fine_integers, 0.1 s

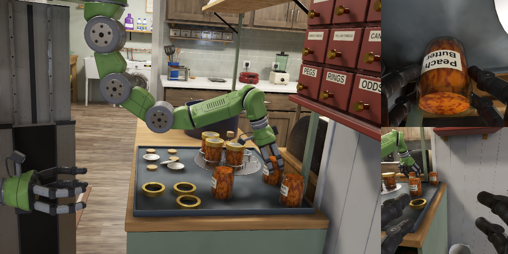R 443 35 144, 32 95 0, 95 -32 0, 81, tips 18 -49 147, 18 48 146, -18 48 146, -18 -49 147. L 426 704 78, 25 35 -90, -81 59 0, 54, tips 19 35 146, 18 -35 147, -18 -35 147, -18 35 147. Base. Camera 1119 -144 485, -79 55 -27, 55 83 7
44327,3465,14443,-14428,-10410,-14432,8092,1826,-4864,14656,1842,4828,14640,-1842,4833,14624,-1842,-4867,14668,42638,70397,7817,-12392,24358,2795,5436,1874,3515,14640,1842,-3521,14678,-1842,-3460,14660,-1842,3458,14673,0,0,0

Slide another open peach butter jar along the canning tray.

44321,3451,14443,-14451,-10391,-14440,8115,1826,-4897,14661,1842,4857,14640,-1842,4803,14603,-1842,-4821,14670,42658,70381,8074,-12392,24335,2797,3936,1842,2075,14351,1842,-1439,14185,-1842,-1410,14182,-1842,1414,14196,8,-20,-1
